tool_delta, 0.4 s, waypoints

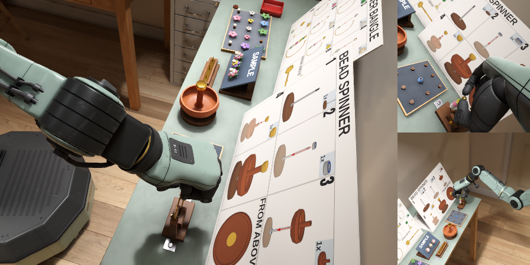R 15 495 250, 0 100 0, 99 0 16, 3, tips 23 40 128, 24 71 131, 8 54 84, -13 50 75. Camera 598, 6 80 60, 100 -8 0

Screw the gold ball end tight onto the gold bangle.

R500500500500500500497t488507499i510494499m500500500r500500500
